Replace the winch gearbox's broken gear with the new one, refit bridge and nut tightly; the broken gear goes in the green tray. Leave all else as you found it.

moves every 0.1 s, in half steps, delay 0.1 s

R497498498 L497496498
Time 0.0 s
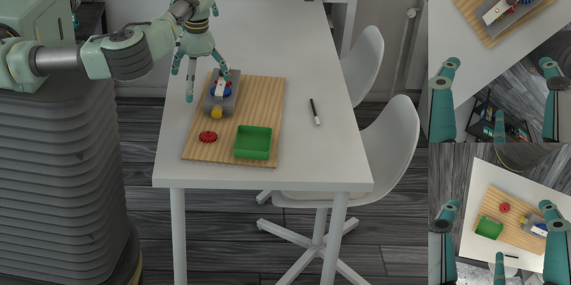C536 R492696596499600500523500597142t500418647i571541647m429541647e456644536 L486696697500600500477500403142t500582647i571459647m429459647e431609732

B500500497
B500500488
B500500476
B500500463
B500500451
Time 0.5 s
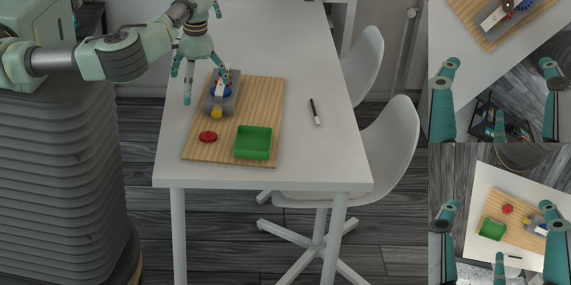C536 R491696592499600500527500596142t500418647i571541647m429541647e453645534 L489696692500600500473500404142t500582647i571459647m429459647e435609730

L498498499 B500500441
B500500432
R497496500 B500500425
B500500419
B500500416
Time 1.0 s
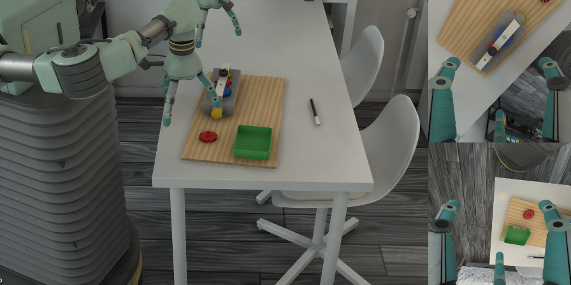C536 R482696566499600500548500588142t500418647i571541647m429541647e434645519 L503696665500600500453500412142t500582647i571459647m429459647e456609715

B500500414
B500500415
B500500418
B500500423
B500500429
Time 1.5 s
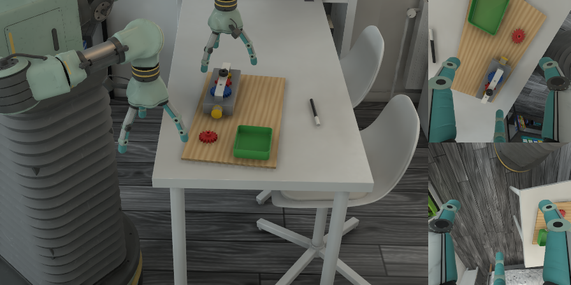C536 R463696537499600500571500571142t500418647i571541647m429541647e404644506 L511696626500600500429500429142t500582647i571459647m429459647e481609687

B500500437
B500500448
B500500459
B500500471
B500500483
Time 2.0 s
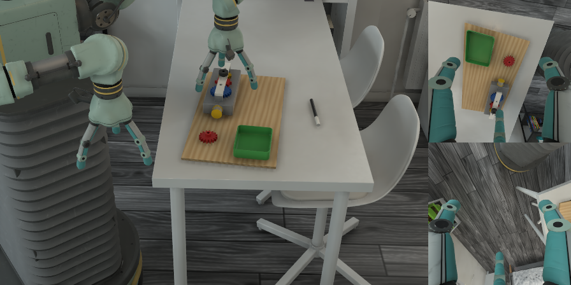C536 R446696521500600500583500556142t500418647i571541647m429541647e380644502 L510696599500600500417500444142t500582647i571459647m429459647e493609664

hold
hold
hold
B500500500
hold
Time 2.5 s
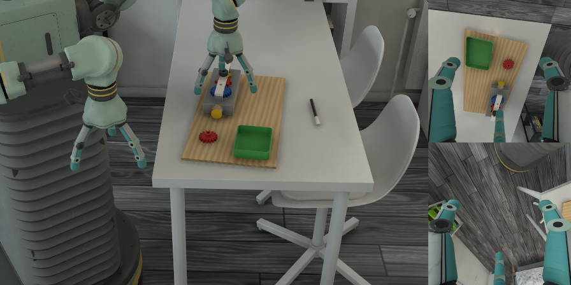C536 R444696520499600500584500555142t500418647i571541647m429541647e377644502 L510696597500600500416500445142t500582647i571459647m429459647e494609660

hold
hold
hold
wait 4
L499500524500506500500t500492500i493504500m507504500
L498502552500514500500t500488500i489506500m511506500
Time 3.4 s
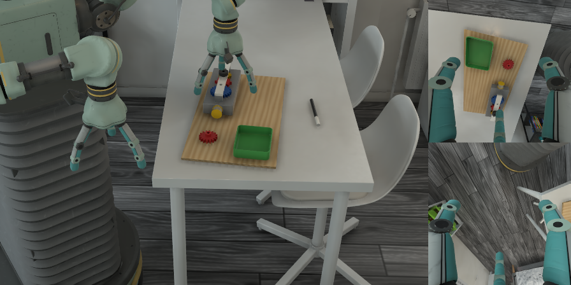C536 R444696520499600500584500554142t500418647i571541647m429541647e377644502 L510696597500600500416500445142t500582647i571459647m429459647e494609660

L498506593500526500500t500489500i490506500m510506500
L497508623500536500500t500492500i491505500m509505500
L499510644500542500500t500494500i490506500m510506500
L497512653501546498500t500495500i490506500m510506500
L497514656501548498500t500494500i491505500m509505500
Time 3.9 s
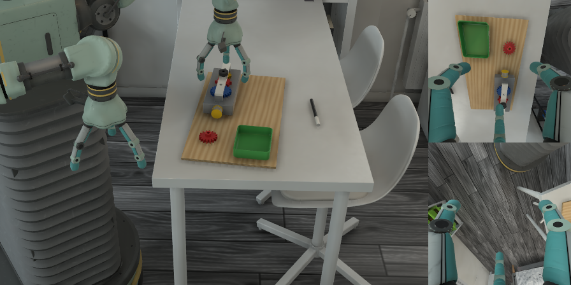C536 R444696520499600500584500554142t500418647i571541647m429541647e377644502 L510698616500600499407499462111t500566647i554469647m446469647e490613677

L496514657501548498500t500493500i490506500m510506500
L497516658503546500500t500492500i490506500m510506500
L499518660503546500500t500492500i490506499m510506499
L500526655503544500500t500492500i490506494m510506494
L500536645501542498500t500491499i490506489m510506489
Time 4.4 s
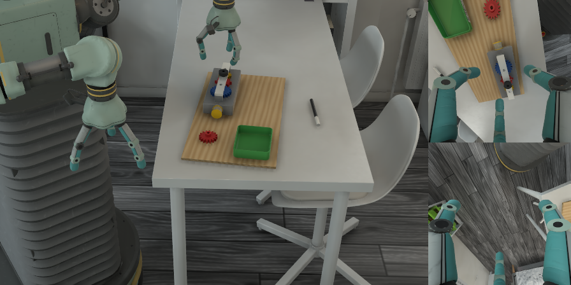C536 R444696520500600500584500554142t500418647i571541647m429541647e377644502 L510702646500600500400500493081t500554647i539477646m461477646e474614697

L498544616501534498500t500492500i489506488m511506488
L498548580501524498500t500488494i496502494m504502494
L497536543t500488491i497502496m503502496
Lt500489488i498501498m502501498
L498506506502502501500t500489493i496502498m504502498
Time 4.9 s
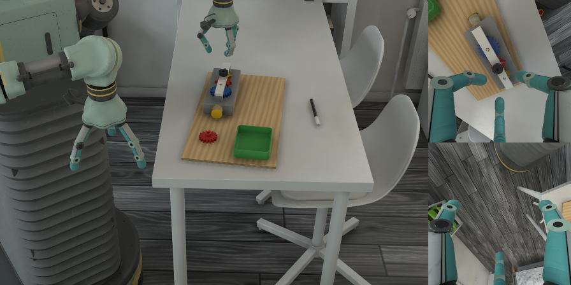C536 R444696520500600500584500554142t500418647i571541647m429541647e377645502 L510710665500600499401501512051t500537640i528484634m472484634e464616706

Lt500485497i485509491m515509491
L497498500t500502502i500500499m500500499
Lt500503498
Lt500504498i507496504m493496504
L497496500t500500497
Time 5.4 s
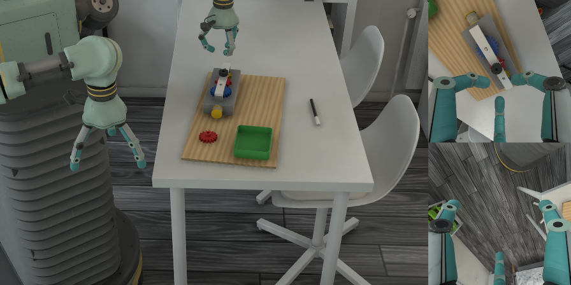C536 R444696520499600500584500554142t500418647i571541647m429541647e377645502 L510711665500600500401500513042t500531635i524486631m476486631e464617706

L496494499
Lt500500499
hold
hold
hold
L500520497
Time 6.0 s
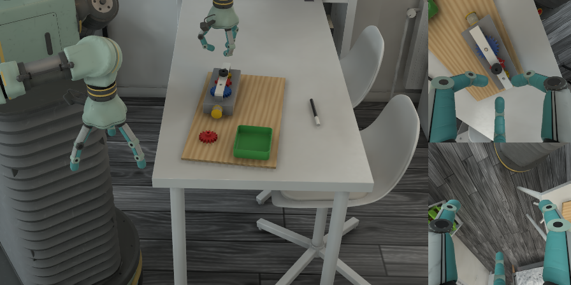C536 R444696520499600500584500554142t500418647i571541647m429541647e377644502 L510710665500600500401500513044t500530632i526485633m474485633e464616706

L503548492
L505578491
L505590491
L501578496
L498558499
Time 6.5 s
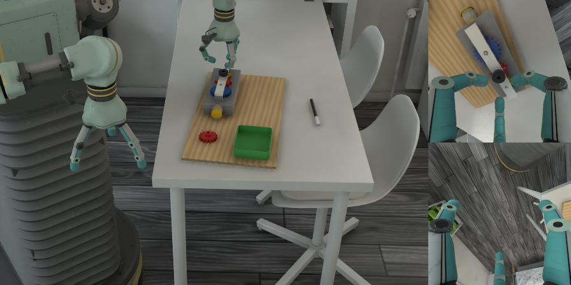C536 R444696520499600500584500554142t500418647i571541647m429541647e377645502 L511724664499600500401499513044t500530632i526485633m474485633e472623705

L497540500
L497530500
hold
hold
L497500500
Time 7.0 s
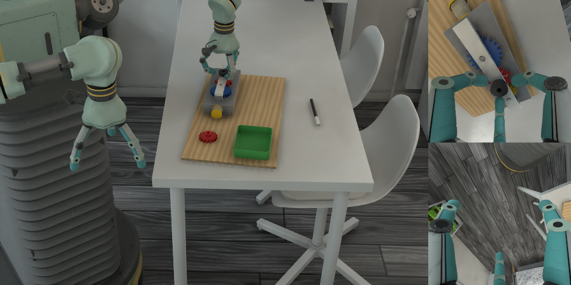C536 R444696520500600500584500554142t500418647i571541647m429541647e377644502 L511730664500600500401500513044t500530632i526485633m474485633e475626705

Lt500498500i496502500m504502500
Lt500490500i489506500m511506500
L497498500t500487500
Lt500497499i497502498m503502498
Lt500496497i494503495m505503495
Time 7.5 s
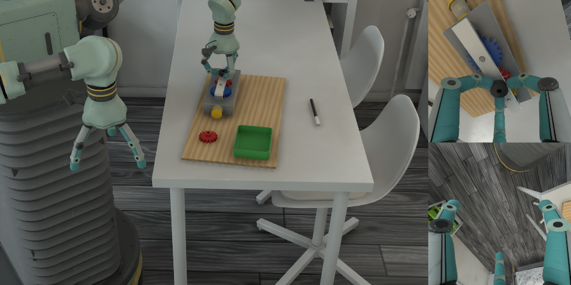C536 R444696520499600500584500554142t500418647i571541647m429541647e377644502 L511730664500600500401500513025t500521633i518489633m482490633e475626704

Lt500494495i490506492m510506492
Lt500493496i489506493
Lt500492497m511506494
Li489506494
Lt500493497
Li489506493
Lm511506493
hold
L499496502498472499500
L499498502498424499500
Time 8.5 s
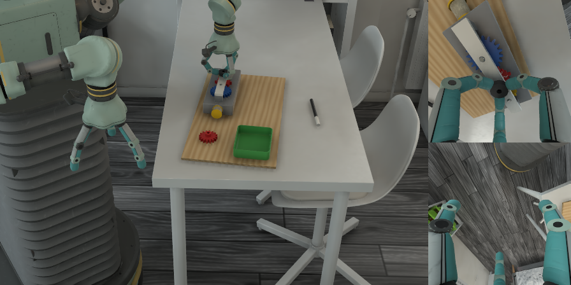C536 R444696520499600500584500554142t500418647i571541647m429541647e377644502 L511730664500600500401500513023t500520631i517490632m483490631e475626704

L499498502500378500500e501514508
L499498502500348500500
L497498500500338500500
L499498502501334498500e499520512
L497498500500332500500i488503493
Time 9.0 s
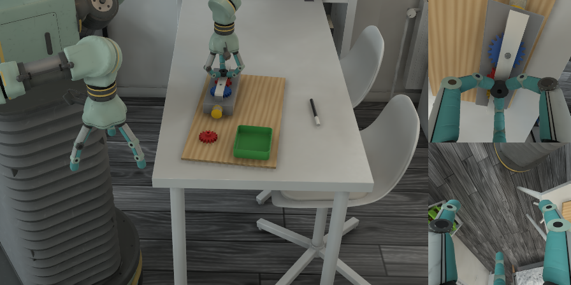C536 R444696520500600500584500554142t500418647i571541647m429541647e377644502 L511730663500600500431500427023t500520631i518492631m484490631e475628706

L499498502500332500500
L498498503500332500500
L498498503500332500500e499522512
L496496502500332500500
L496496502500332500500
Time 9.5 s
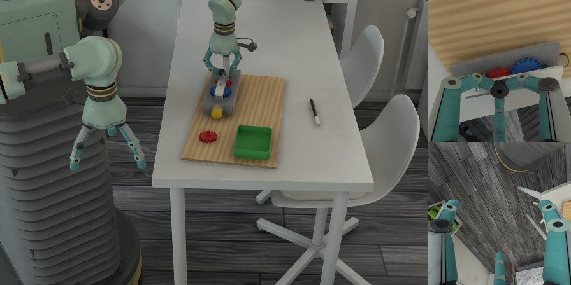C536 R444696520499600500584500554142t500418647i571541647m429541647e377644502 L512730663500600500525500403023t500520631i517491631m484490631e474631708

L496496502500332500500e496522512
L496498502500332500500
L496498502500332500500e497528513
L496496502500332500500
L496496502500332500500
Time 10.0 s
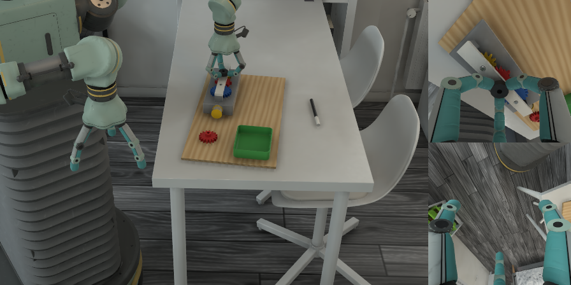C536 R444696520499600500584500554142t500418647i571541647m429541647e377645502 L512730664500600500598500481023t500520631i517491631m483490631e473635711

L496496502500332500500e499532512
L497496500500332500500
L497496500500332500500
L497496500500334500500
L497496500500334500500t500493496i488503494m510507493e498530509
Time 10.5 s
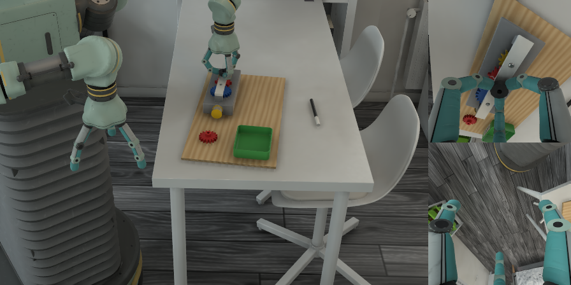C536 R444696520499600500584500554142t500418647i571541647m429541647e377644502 L512730664500600500560500580023t500519631i517491631m483490631e471640714

L497496500500334500500
L497496500500332500500
L497496500500358500500t500497498i494502497m506504497e497528510
L497496500500406500500t500501500i500501500m501500500
L497494500498480499500t500502500i501500500m499499500
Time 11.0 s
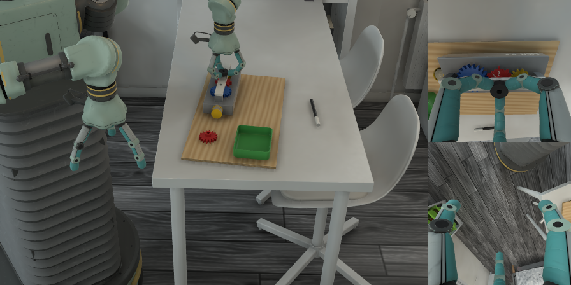C536 R444696520499600500584500554142t500418647i571541647m429541647e377645502 L511730664500600500459500591024t500520631i517490632m483490632e471646715

L497496500500558500500t500502500i502499500m498499500
L497496500500618500500t500503500i502498500m497499500
L497496500500652500500t500507500i506496500m494496500e510474487
L498496499500664500500t500508501i507496500m492495500
L497496500500666500500m494496500
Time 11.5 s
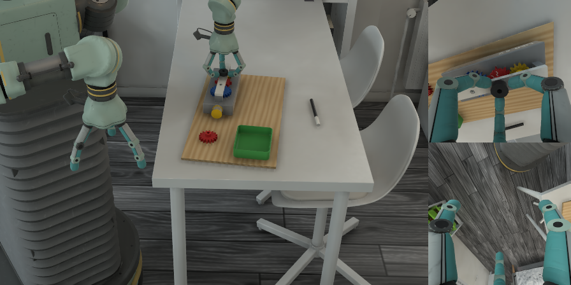C536 R444696520499600500584500554142t500418647i571541647m429541647e377644502 L511730664500600500517500599039t500528632i523487632m476486632e471643715

L499498502500666500500t500503501e510476487
L497498500500666500500i502499500m499500500
L497498500500668500500
L497498500500668500500
L497496500500668500500e508478486
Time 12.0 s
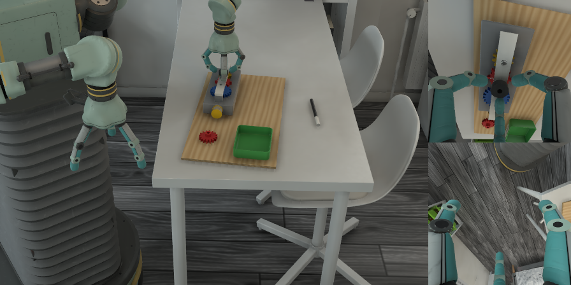C536 R444696520499600500584500554142t500418647i571541647m429541647e377644502 L511730664500600500592500539046t500531633i527485632m473485632e472639713

L497496500500668500500
L497496500500668500500
L499496502500668500500e507482488
L499496502500668500500
L497498500500666500500
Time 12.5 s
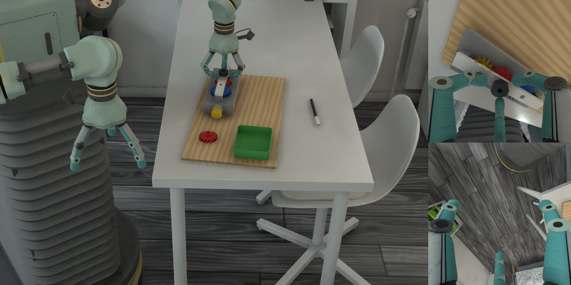C536 R444696520499600500584500554142t500418647i571541647m429541647e377644502 L511730664500600500575500433046t500531633i527485632m473485632e473634710

L497498500500666500500
L497498500500666500500e507484488
L497496500500668500500
L499496502500668500500
L497496500500668500500
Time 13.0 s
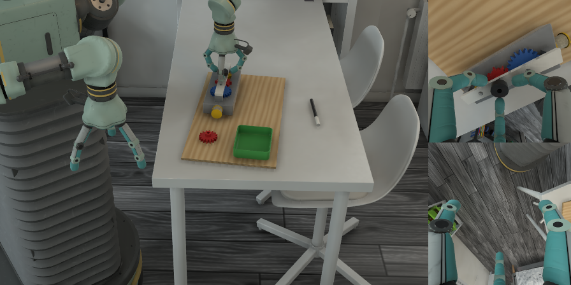C536 R444696520499600500584500554142t500418647i571541647m429541647e377645502 L511730664500600500473501404046t500531633i527485632m473485632e474630707

L497498500500668500500e507488488
L497498500500668500500t500493500i493504500m507504500
L497498500500668500500t500490500i490505500m510506500
L497496500500640500500t500488500i490505500m510506500
L497496500500592500500t500500499i499500499m501500499
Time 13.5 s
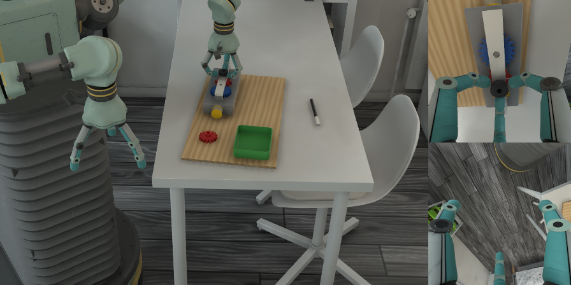C536 R444696520499600500584500554142t500418647i571541647m429541647e377645502 L511730664500600500401500483031t500523633i520488632m480489632e475627705

L497496500500546500500t500498498i496502497m504502497
Lt500495496i492506494m508504494
Lt500493496i490506494m510505494
Lt500496498i493505496m507504496
L497496500500492500500t500497499i495504497m505503497e502508504
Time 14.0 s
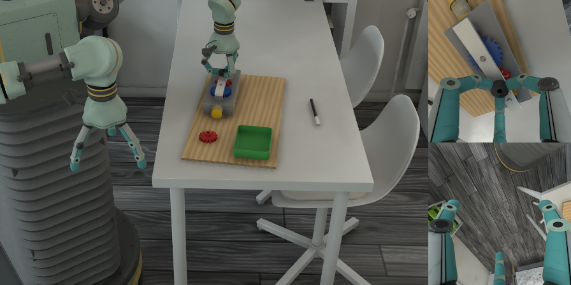C536 R444696520499600500584500554142t500418647i571541647m429541647e377645502 L512730663500600500401500513024t500520631i517489631m483490631e475625704

L497496500500450500500m506503497e502512507
L497498500500400500500t500497498i494504496
L496498502500360500500
L497498500500340500500t500496498i493504496m506504496e500518510
L497498500500336500500t500496498m506505496
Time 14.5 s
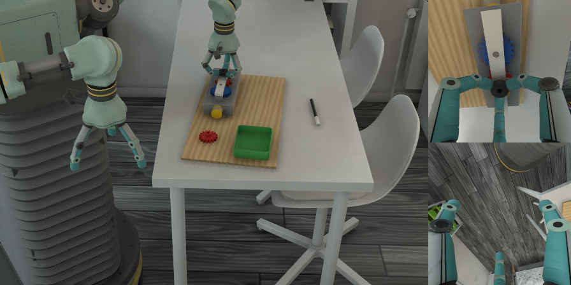C536 R444696520500600500584500554142t500418647i571541647m429541647e377644502 L512730664500600500407500464024t500520631i518490631m483490631e475627705

L497498500500332500500t500495497i491505494m507505495
L497498500498332499500t500494497i490505494m508506495e499520512
L497498500500332500500
L497498500501332498500e499526514
L497498500500332500500
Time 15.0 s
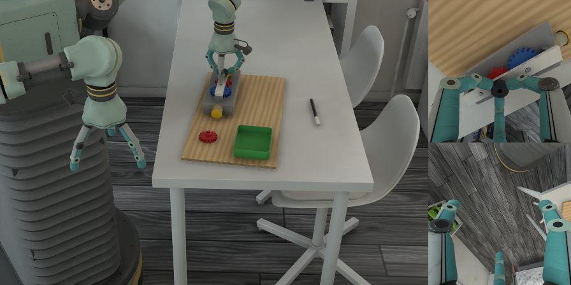C536 R444696520500600500584500554142t500418647i571541647m429541647e377644502 L511730664500600500492500400024t500520631i518490631m483490631e474630708

L497498500501332498500
L497496500500332500500
L497498500500332500500e499524512
L499498502500332500500
L499498502501332498500
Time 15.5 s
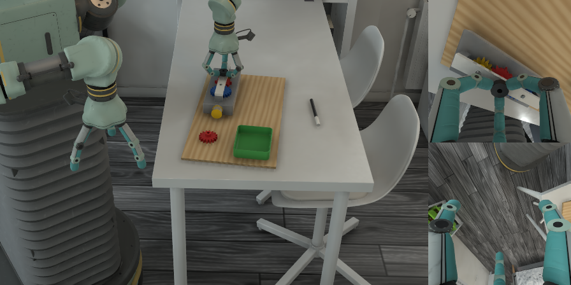C536 R444696520499600500584500554142t500418647i571541647m429541647e377644502 L511730663500600500586500449024t500520631i518490631m483490631e473634710

L499498502501334498500
L499498502500334500500e496526512
L499498502500332500500
L499498502500332500500e496534515
L496498502500332500500
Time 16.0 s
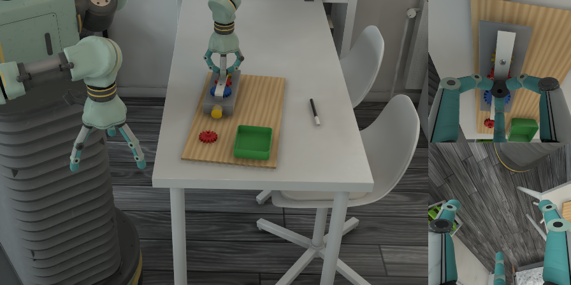C536 R444696520499600500584500554142t500418647i571541647m429541647e377645502 L511730663500600500583500555024t500520631i517490631m483490631e472638712

L496498502500332500500
L496498502500332500500
L496498502500332500500e497532510
L496496502500340500500t500496498i492503496m506505496
L496496502500382500500t500499499i497501499m502502499
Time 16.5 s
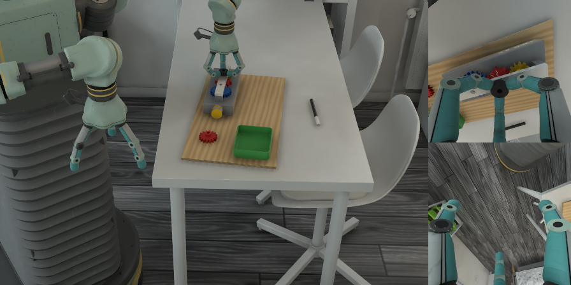C536 R444696520499600500584500554142t500418647i571541647m429541647e377644502 L512730663500600500486500599024t500520631i517489631m483490631e471644715

L496496502500438500500t500501500i501500500m499500500
L497496500500522500500t500502500i502499500m498499500
L497496500500590500500t500504500i503499500m497499500e508488493
L497496500500638500500t500505500i503498500m497498500
L497496500500658500500t500508501i507497501m493496501
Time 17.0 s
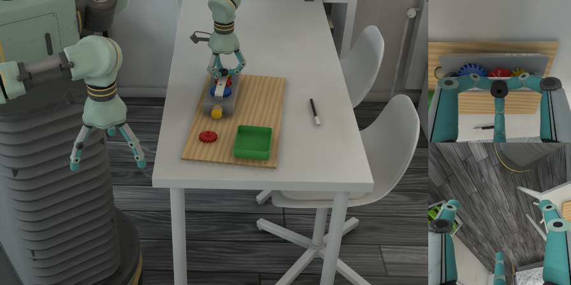C536 R444696520500600500584500554142t500418647i571541647m429541647e377645502 L511730664500600500474500596030t500523631i520488631m480489631e470645715

L497498500500666500500i506497501
L497498500500668500500t500505501e508474486
L498496499500668500500
L500496500500668500500
L499496502500668500500
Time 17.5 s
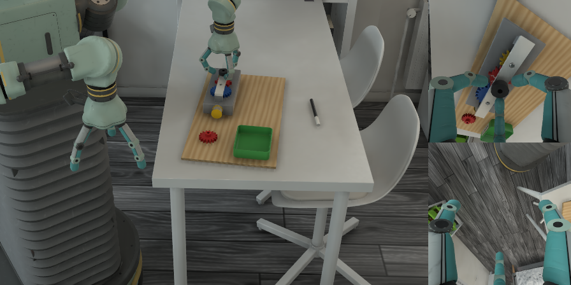C536 R444696520499600500584500554142t500418647i571541647m429541647e377645502 L511730664500600500574500567045t500531632i526485632m474485632e472640713

L499496502500668500500e508478486
L497498500500666500500
L497498500500666500500
L497498500500668500500i501500500e507480488
L497496500500668500500
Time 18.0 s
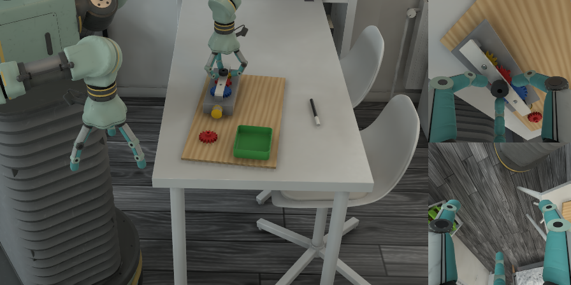C536 R444696520499600500584500554142t500418647i571541647m429541647e377645502 L511730664500600500593500462045t500531632i526485632m474485632e473635711

L497496500500668500500
L497496500500668500500e507484488
L497496500500666500500
L497498500500666500500
L499498502500668500500
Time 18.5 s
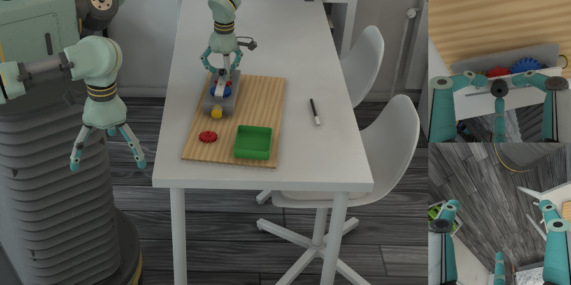C536 R444696520499600500584500554142t500418647i571541647m429541647e377645502 L511730664500600500506500400046t500531632i527485632m474485632e474631708

L497498500500668500500e507484488
L497496500500668500500
L497496500500668500500t500497500i497502500m503502500
L497496500500668500500t500489500i490506500m510506500e507490491
L497498500500660500500
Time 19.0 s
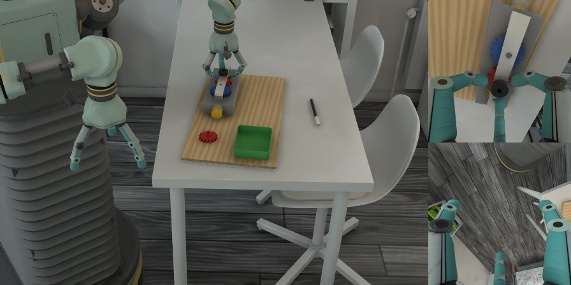C536 R444696520499600500584500554142t500418647i571541647m429541647e377645502 L511730664500600500413500452042t500529632i525486632m475486632e475627706

L499498502500618500500t500495500i495502500m504502500
Lt500499499i497501498m502501498
Lt500496497i494504495m507503495
L497496500t500495497i493505495
L497496500500502500500t500497498i495503497m505502497
